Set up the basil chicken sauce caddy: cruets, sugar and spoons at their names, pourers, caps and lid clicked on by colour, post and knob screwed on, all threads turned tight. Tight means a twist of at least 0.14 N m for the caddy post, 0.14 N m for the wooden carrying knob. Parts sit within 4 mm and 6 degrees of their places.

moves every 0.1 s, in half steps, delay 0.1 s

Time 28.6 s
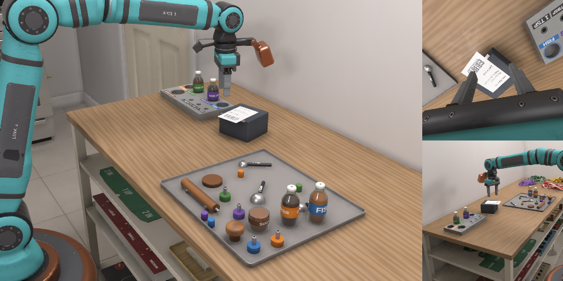C526 R512631608500600501483499598060

R548496324499512498500
R550498323497512499500
R548496324497512499500
R548496324498510501500
R548496324500510500500
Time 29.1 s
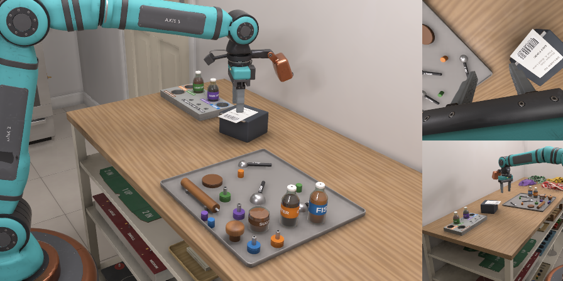C526 R521631575500600500490500600060

R550496323500510500500
R550496323499512498500
R550496323497512499500
R549498325497510499500
R549496325497510499500
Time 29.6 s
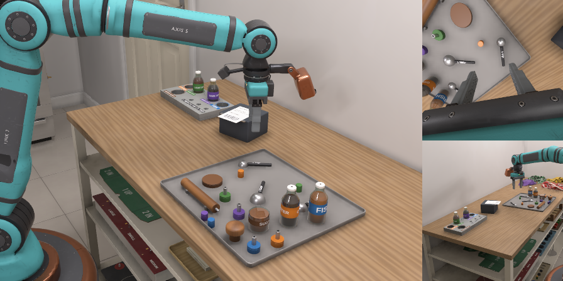C526 R530630542500600501498499600060

R549496325497510499500
R548498324497510499500
R548498324498508501500
R547500326500508500500
R545508336
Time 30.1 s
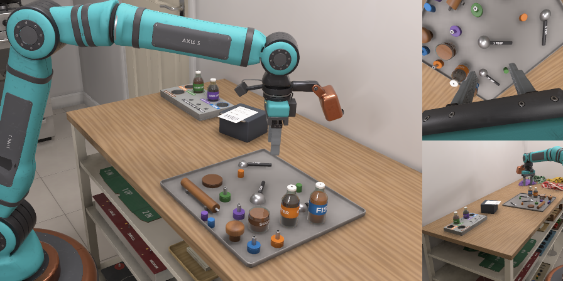C526 R539630509500600501503499600060

R542516351499506498500
R530530386
R520540425497502499500
R509532460
R503520483
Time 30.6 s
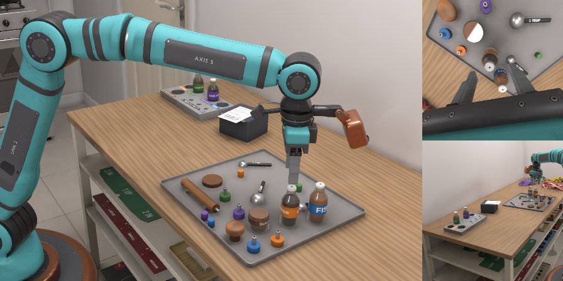C526 R545636488500600501506499600060

hold
hold
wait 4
R498496505
R496496506
hold
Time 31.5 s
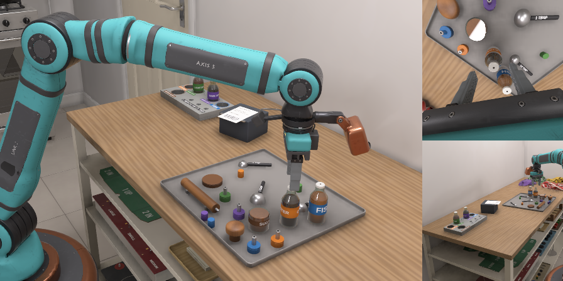C526 R546637487500600500506500600060

hold
hold
hold
R498514501
R500530500
R501552502
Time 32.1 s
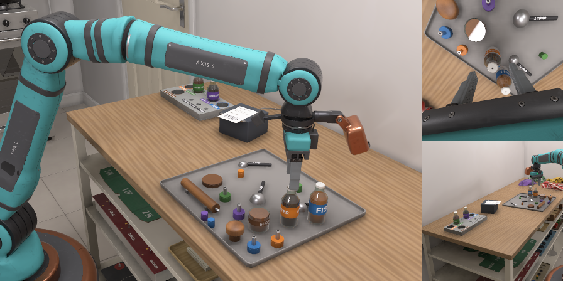C526 R545638487500600500506500600060

R503564501
R501566502
R498562501
R498552501
R496542502
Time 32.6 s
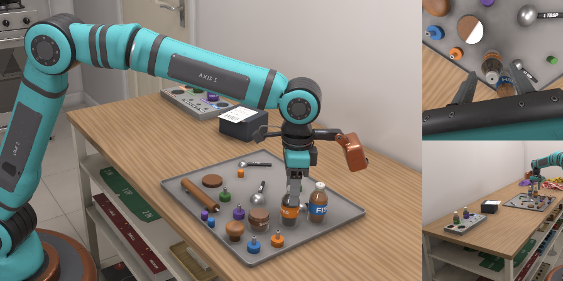C526 R546650487500600500506500600060

R498526501
R498514501
hold
hold
R498498501500500500470
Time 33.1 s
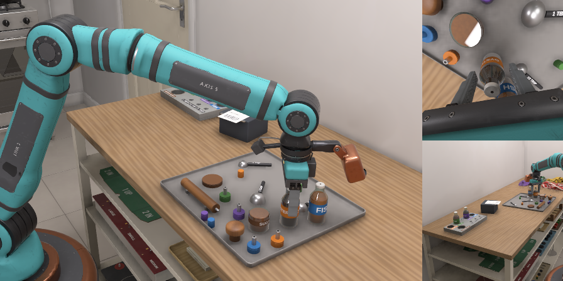C526 R546655487500600500506500600060

hold
hold
hold
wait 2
R496476502
R496456509
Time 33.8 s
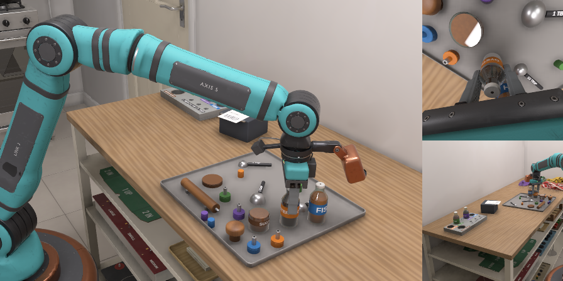C526 R546655487500600500506500600041

R488438533
R477434565
R465444605
R456454639
R449466658500502500500
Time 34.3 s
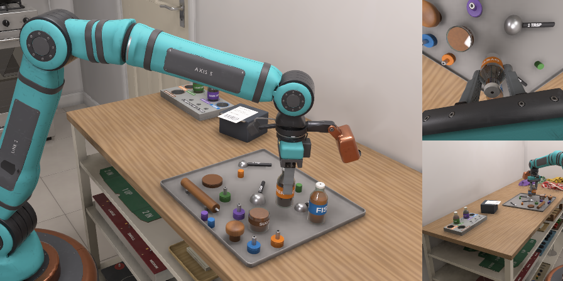C526 R542645500500600500506500600041

R446472668
R445476671
R443474672
R443476672
R443476672
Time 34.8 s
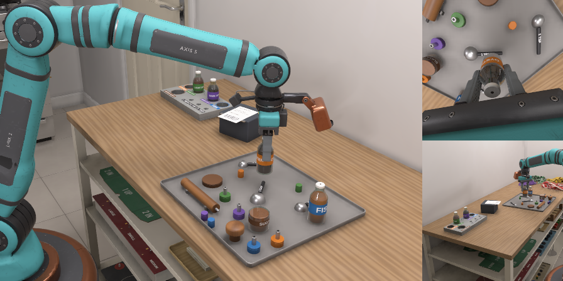C526 R533640531500600499507501600041

R444476674
R444476674
R444476674502502499500
R444474674
R446474673
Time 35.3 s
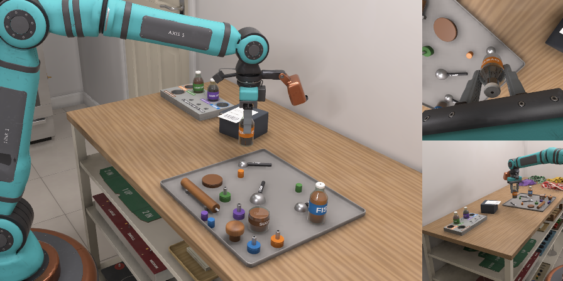C526 R523636564500600500507500600041

R446476673
R445476671501502502500
R443476672
R444476674
R444476674
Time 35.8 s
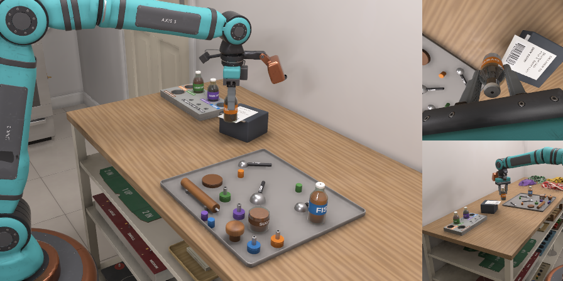C526 R513633596500600499508501600041

R446476673
R445476671502502499500
R446474673
R446476673
R446476673
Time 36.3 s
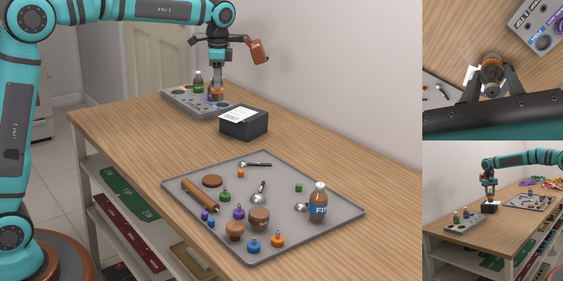C526 R503629628501600499509500600041

R445476671
R445476671501502502500
R445476671
R445476671
R445476671
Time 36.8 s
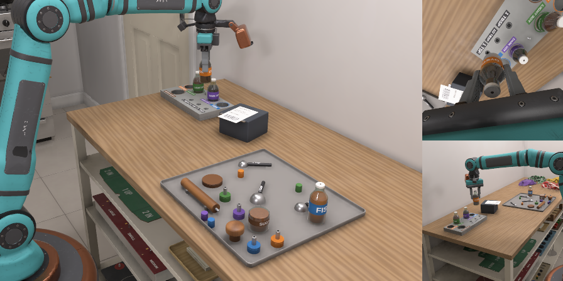C526 R493625661500600499510501599041

R445476671
R445478671
R446484668
R449498662502502499500
R455526637
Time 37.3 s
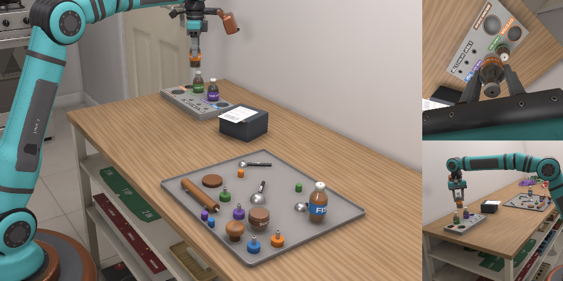C526 R483622693500600499510501599041

R464556607
R478590567
R488612535
R493608513
R496590502
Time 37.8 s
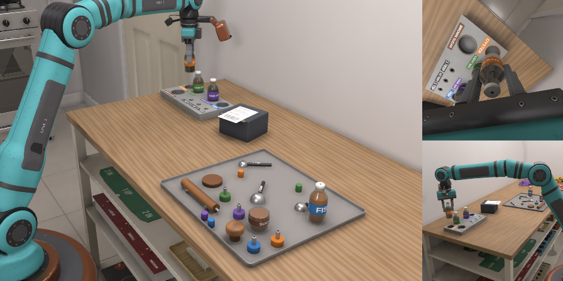C526 R479638707500600500511500599041

R497558499
hold
hold
hold
hold
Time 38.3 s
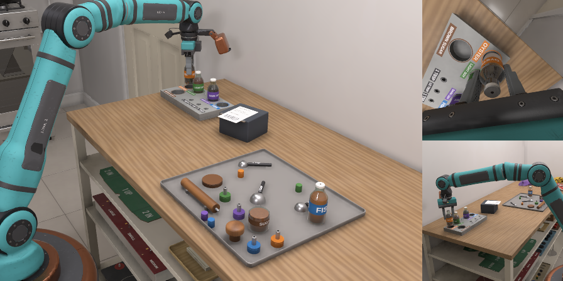C526 R479646708500600500511500599041

hold
hold
hold
R499494494
R501494493
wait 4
R499506498
R499514498
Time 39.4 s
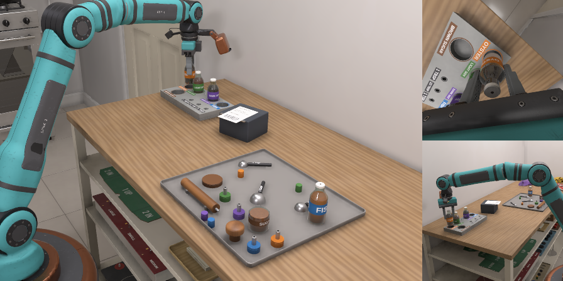C526 R479645707500600500511500599041

R499520498
R499520498
R499520498
R499522498
R499524498
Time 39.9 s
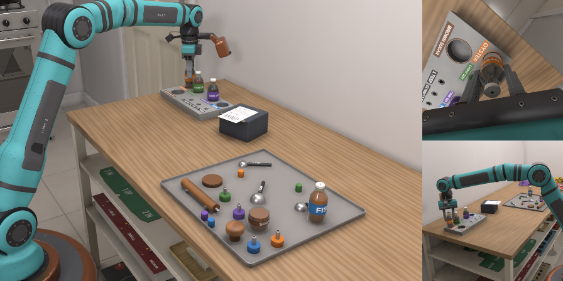C526 R479650707500600500511500599041

R499524498
R499518498
hold
hold
hold
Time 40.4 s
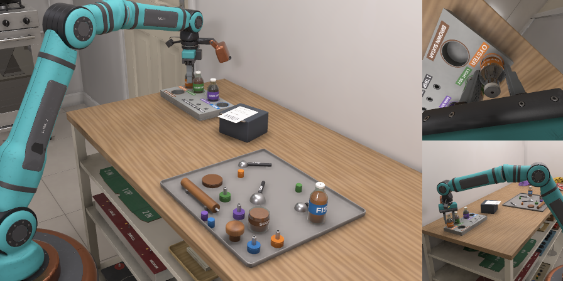C526 R479654707500600500511500599041

R499500498500500500513
hold
hold
R498496496
hold
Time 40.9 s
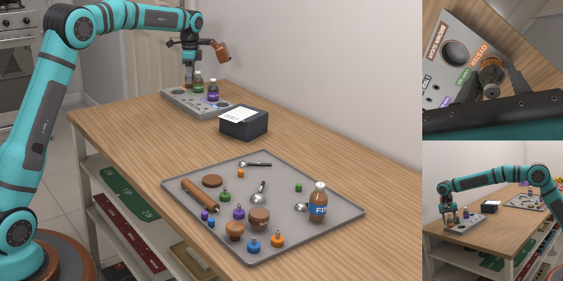C526 R479654707500600500511500599054

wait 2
R499476498
R499452498
R501418493
R505396484
R517392453
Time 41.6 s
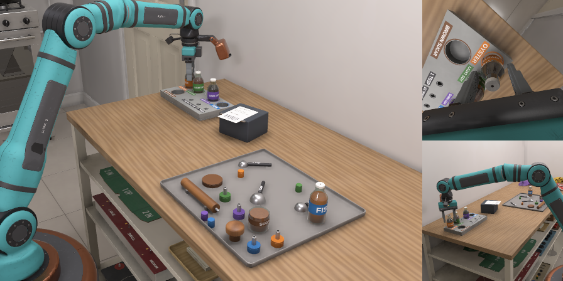C526 R479647707500600500511500599054

R529406420
R544430382
R553450352
R561472337
R564482329
